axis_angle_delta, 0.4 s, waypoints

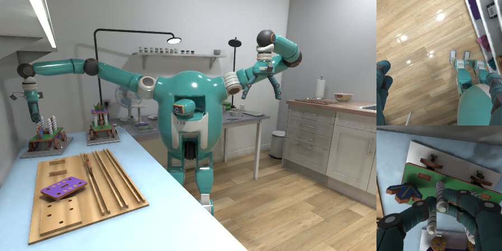R 218 -769 170, -4 0 -100, -78 -63 3, 7, tips 0 -11 145, 12 12 146, -12 13 147. L 316 314 299, 0 0 -100, 0 -100 0, 126, tips 0 75 145, 12 -74 147, -12 -74 147. Base. Camera 1286 15 414, -97 -2 -25, -2 100 0

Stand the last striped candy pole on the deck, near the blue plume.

right position: -0.1 0.0 -0.4; rotation: -0.11 0.98 0.17 0.3; gripper: 0.0; thumb: 0.0 0.4 -0.1; index: 0.0 -0.3 -0.1; middle: 0.0 -0.3 -0.1
left position: 0.0 0.0 0.0
